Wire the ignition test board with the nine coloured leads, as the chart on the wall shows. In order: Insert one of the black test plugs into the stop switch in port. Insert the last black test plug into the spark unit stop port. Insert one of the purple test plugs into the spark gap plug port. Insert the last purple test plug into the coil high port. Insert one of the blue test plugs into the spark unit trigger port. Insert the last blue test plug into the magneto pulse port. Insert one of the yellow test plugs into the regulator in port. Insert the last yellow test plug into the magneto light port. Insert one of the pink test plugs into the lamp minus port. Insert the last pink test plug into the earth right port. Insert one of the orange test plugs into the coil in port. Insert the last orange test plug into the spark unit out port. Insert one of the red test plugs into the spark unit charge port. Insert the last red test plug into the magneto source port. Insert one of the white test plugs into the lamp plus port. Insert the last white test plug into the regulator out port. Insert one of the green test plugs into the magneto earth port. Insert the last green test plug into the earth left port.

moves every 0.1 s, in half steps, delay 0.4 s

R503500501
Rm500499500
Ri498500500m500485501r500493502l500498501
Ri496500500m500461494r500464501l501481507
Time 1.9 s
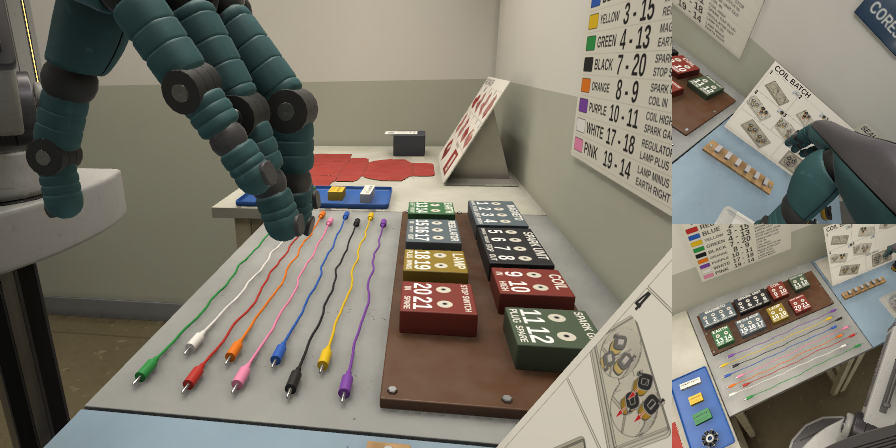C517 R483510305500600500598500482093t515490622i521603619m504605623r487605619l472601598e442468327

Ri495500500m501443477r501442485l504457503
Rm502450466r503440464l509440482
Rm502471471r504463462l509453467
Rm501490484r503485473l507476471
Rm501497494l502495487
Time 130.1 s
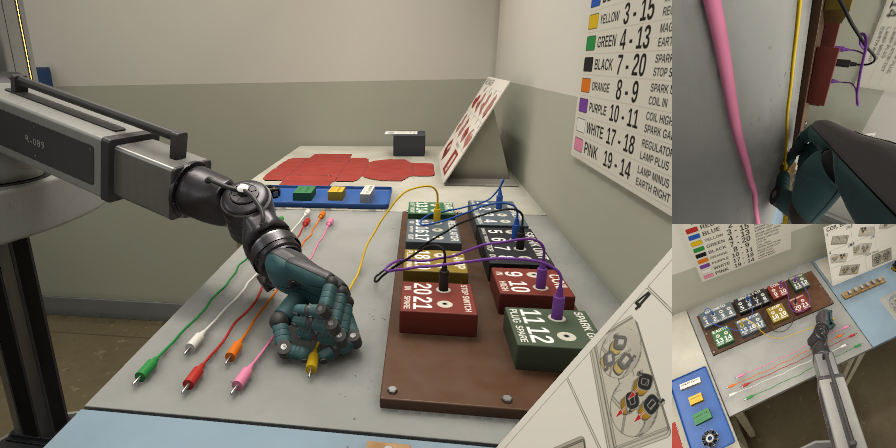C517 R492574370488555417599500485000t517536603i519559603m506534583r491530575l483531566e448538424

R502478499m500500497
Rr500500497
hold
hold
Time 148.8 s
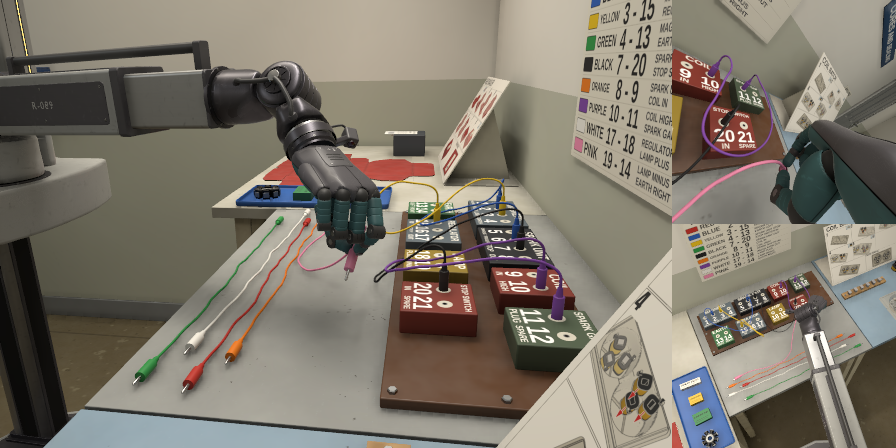C517 R504550391501598482556485418000t518538604i519558604m507532571r492529564l483531557e461507429

R537488527524522480500
R537492527524524480500
R537494527523524478500
R535496528523522478500
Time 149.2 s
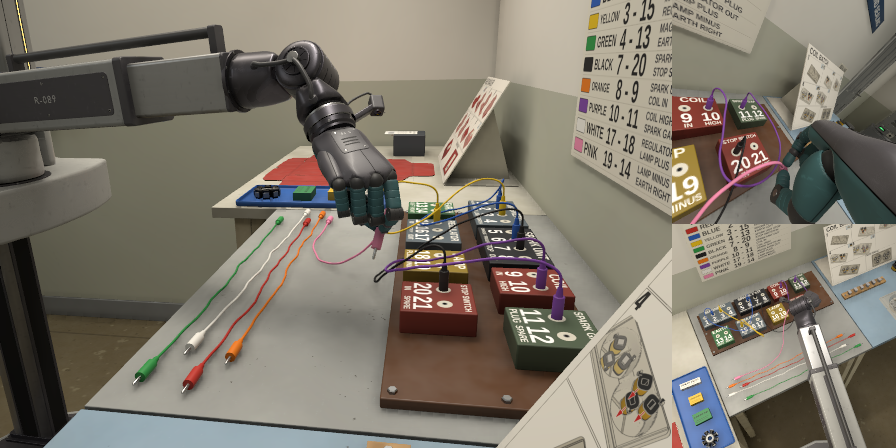C517 R513546397515599498538492408000t518538604i519558604m507532570r492529564l483531557e467502430

R535502528521522479500
R537512527522524481500
R537518529524524480500
R535522528523522478500
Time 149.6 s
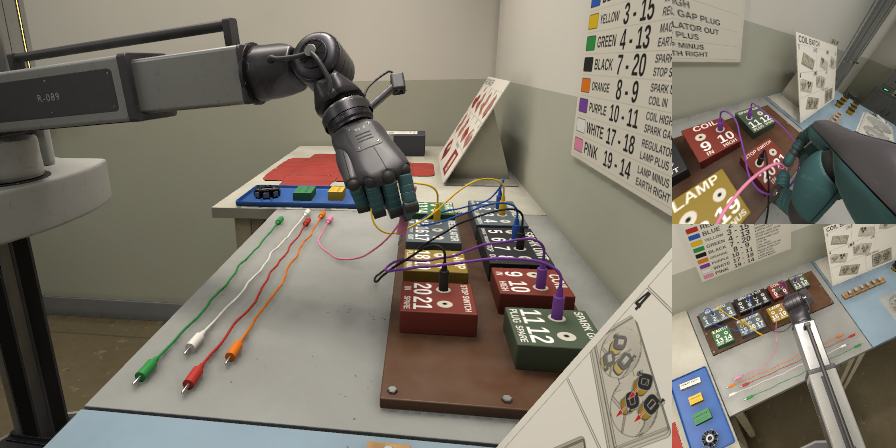C517 R521544404531594511521505402000t518538604i519558604m507532570r492529564l483531557e472500432

R532524527522520481500
R528524522519518485500
R523526516514514487500t500505497i500497499
R512530508507508492500t500504497i500498499m500500501l501500501
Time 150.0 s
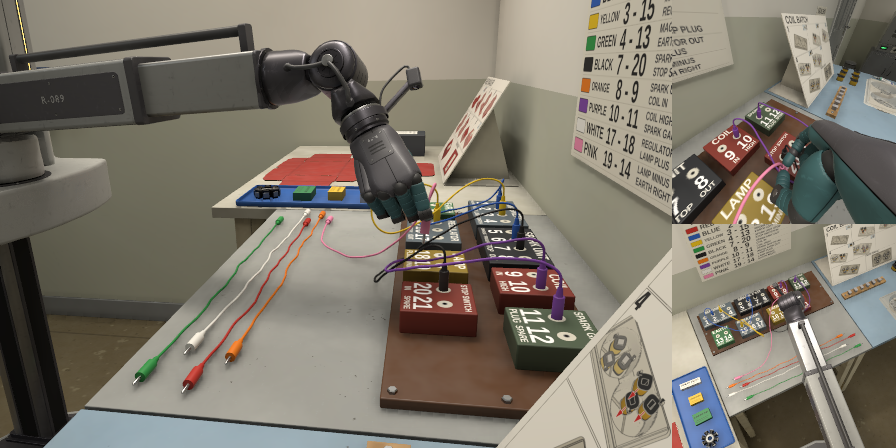C517 R529546411547586520505520402000t518538604i519558604m507532570r492529564l483531557e476502435

R506524504t500503498m500501504r499500501l501500503
R501510502t501503498m500501505r499500503l501500504
R499502498500500500500m500501505l501500505
Rr500500502
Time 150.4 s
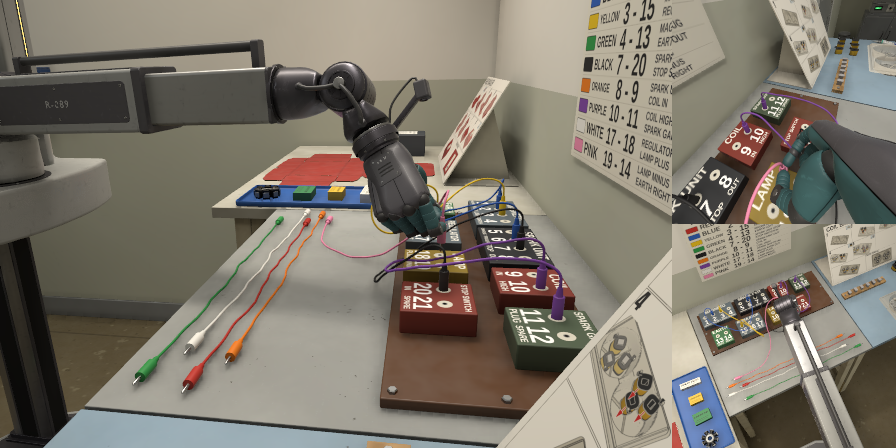C517 R535552416559577524496532405000t517538604i519559604m507532570r492529564l483531557e479507437

hold
hold
R500504500
R500508500
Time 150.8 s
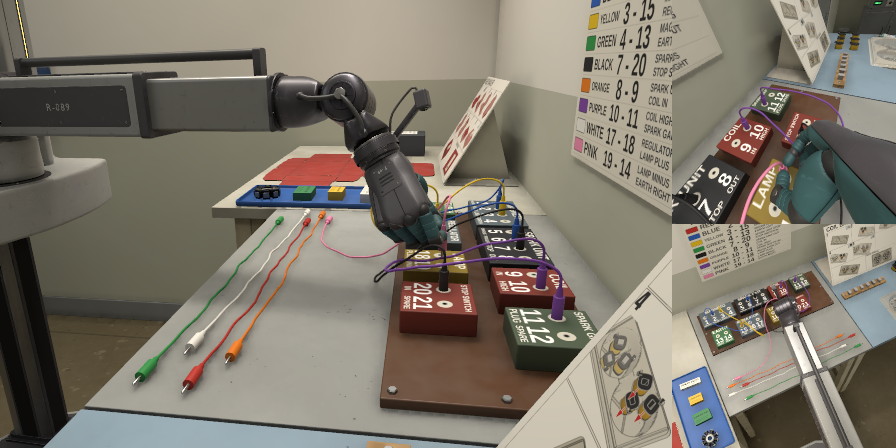C517 R536554416560577524496532405000t518538604i519559604m507533576r492529568l483530561e479510438

R500512500m500500501r499500500l500501502
R500512500
R500512500
R500512500
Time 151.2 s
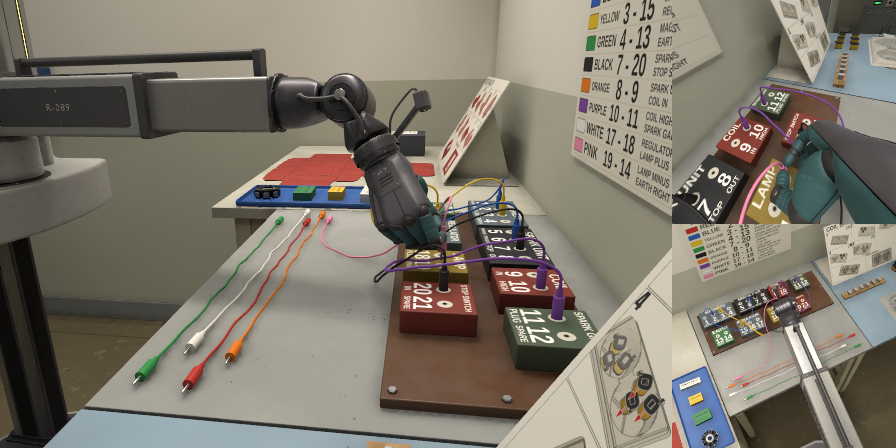C517 R536555416560577524496532405000t518538604i519559604m507533576r492529569l483530561e479510438

hold
Rr500500499
Rt499504497r500500498l501500500
Rt500505497m500500498r500500497l501500499
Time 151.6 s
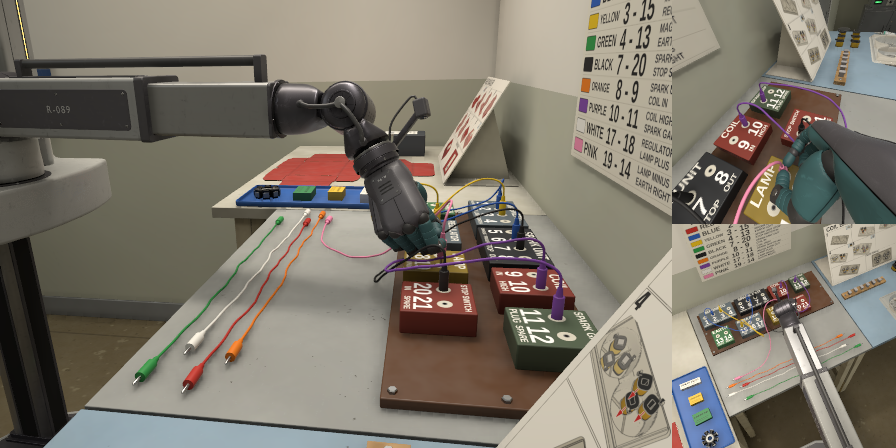C517 R536557417560577524496532405000t518538604i519559604m507533577r491529570l482531563e479512438

Rt500507496i501495498
R501502497t501513492i502489494r500500497
R500502496t502520487i504483489m500500499r500500497l501500499
R498502496t502521485i504482487m500499497r500500496l501500498
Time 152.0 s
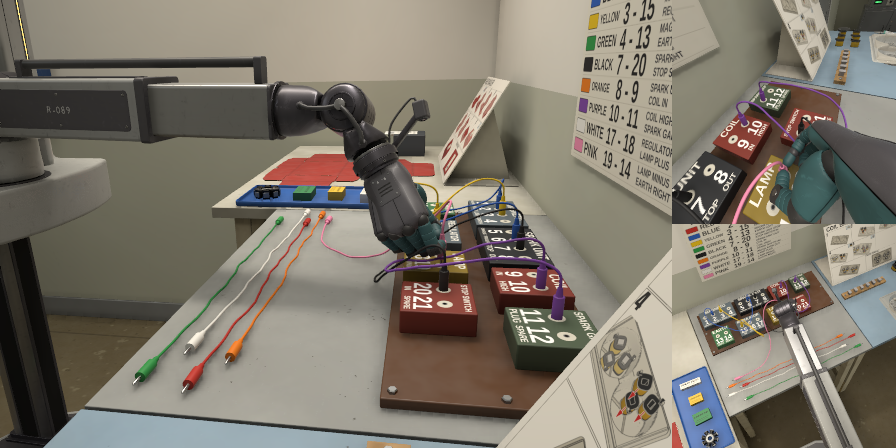C517 R535558417560577524496532405000t518537603i519559604m507533577r492530570l482531562e479513438

Rt502522484m500499496r500500496l501500498
R501506497i504482487r500500496l501500498
R501510497m500500498
R502512499
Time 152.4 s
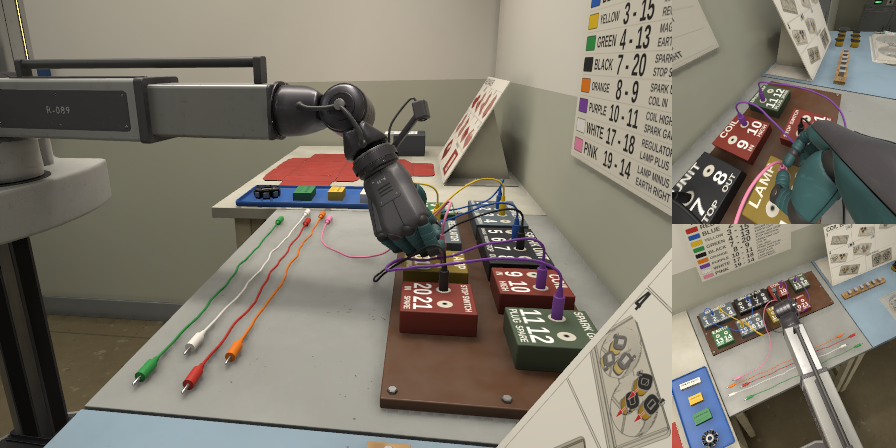C517 R535558416560577524496532405000t518538604i519558604m507533575r492529568l482531560e479513438

R502512499
hold
hold
hold
